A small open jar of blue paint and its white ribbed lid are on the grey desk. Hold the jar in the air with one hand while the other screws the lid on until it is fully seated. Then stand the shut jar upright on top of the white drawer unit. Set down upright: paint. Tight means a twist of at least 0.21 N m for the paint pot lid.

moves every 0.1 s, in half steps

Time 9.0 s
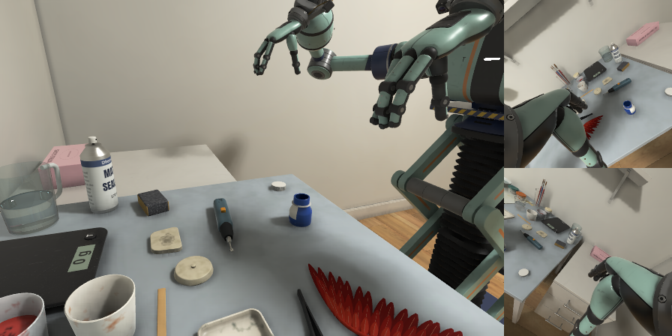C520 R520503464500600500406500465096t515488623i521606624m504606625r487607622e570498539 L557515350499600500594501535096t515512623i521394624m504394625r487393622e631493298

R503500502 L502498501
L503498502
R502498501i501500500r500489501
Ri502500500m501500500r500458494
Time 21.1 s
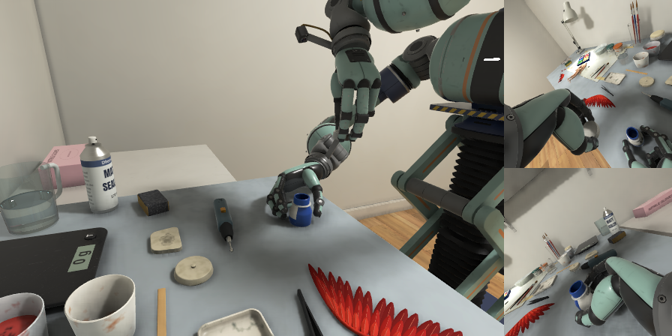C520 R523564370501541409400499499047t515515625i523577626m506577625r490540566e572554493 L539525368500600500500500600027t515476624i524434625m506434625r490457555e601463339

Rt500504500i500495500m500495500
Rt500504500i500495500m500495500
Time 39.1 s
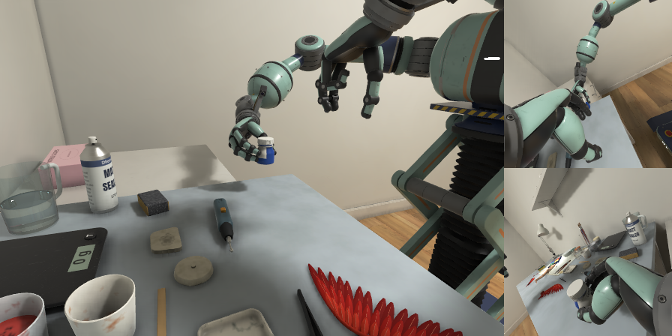C520 R504546408556541427421499439034t514520625i524569625m506570625r490543556e551490508 L541515369501600502555501417059t515490624i523417625m506417625r490460565e622479306

R429502574500538500500t504530491 L527484451497466501500e538486476
R428500573500538500500 L526484450497466501500e539484479
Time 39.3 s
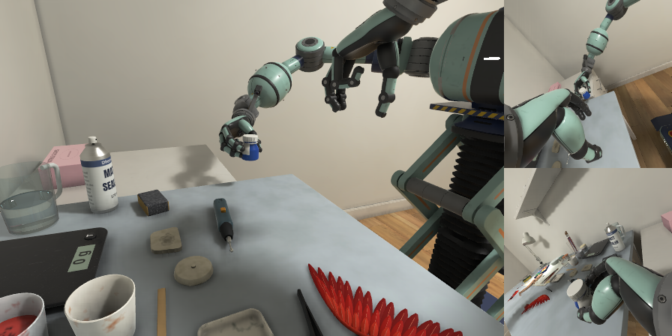C520 R496546416545540420413500451034t514520625i524569625m506570625r490543556e553490513 L543513363500600501566501424059t515490625i523417625m506417625r490460566e628477302

R428500573502538501500 L527484448497464501500
R430500572500538500500 L526486453498466499500
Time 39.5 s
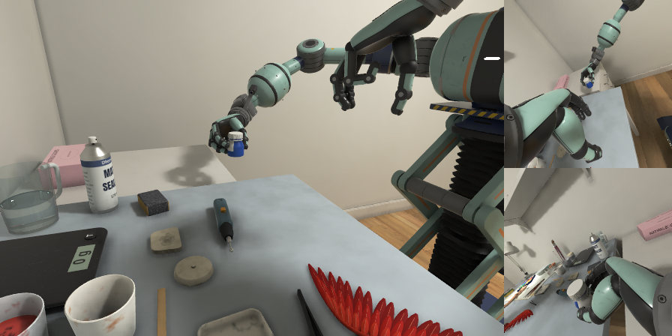C520 R487547423533541415407500464034t514520625i524569625m506570625r490543556e555491517 L546512358500600500575500434059t515490625i523417625m506417625r490460566e634475299

R431502571500538500500 L523486458500472500500
R430512570500538500500 L518488466498478499500
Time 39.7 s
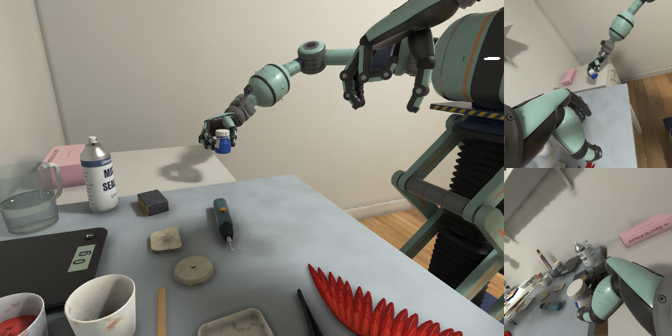C520 R478547431520541411403500478034t514520625i524569625m506570625r490543556e556493520 L548510353500600501582500443059t515490625i523417625m506417625r490460566e639474297

R434522567499538502500 L512492477498484499500
R445540556499536502500 L507496488500490500500
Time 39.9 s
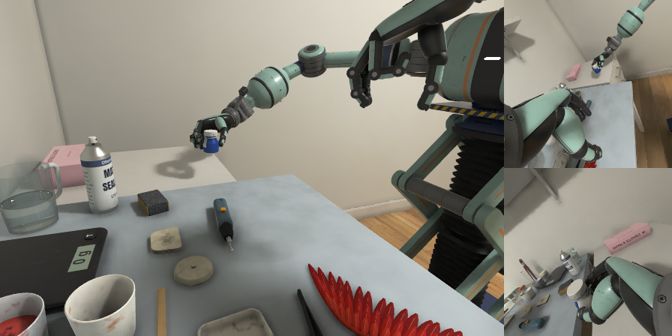C520 R470549438508541409400500492034t514520625i524569625m506570625r490543556e557496522 L550509350500600500586500449059t515490625i523417625m506417625r490460566e641474296

R464556539500530500500
R484556523500520500500t505530491i497486496
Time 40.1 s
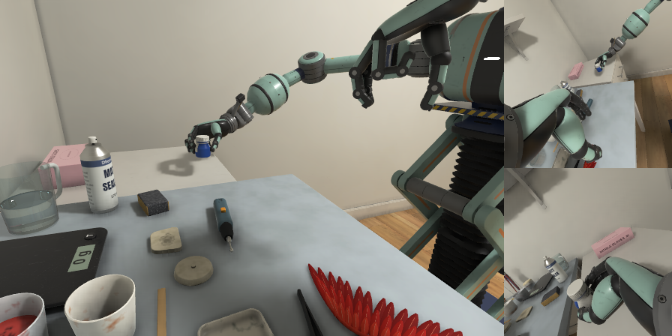C520 R465556443497541409400500503034t514520625i524569625m506570625r490543556e558502522 L550509349500600500587500450059t515490625i523417625m506417625r490460566e642474296

R498546508
R505528499500502500500
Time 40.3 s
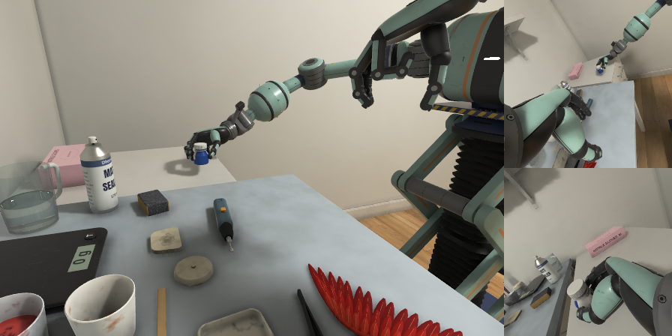C520 R463561444494540409400500507034t516520625i523569625m506570625r490543556e558507521 L550509349500600500587500450059t515490625i523417625m506417625r490460566e642474296

hold
R505498499 L504498500
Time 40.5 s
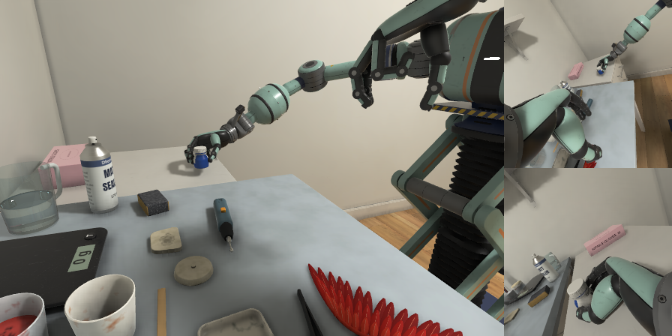C520 R463562444494541409400500507034t516521625i522570625m506570625r490543556e558508521 L550509349500600500587500450059t515490625i523417625m506417625r490460566e642474296

hold
hold
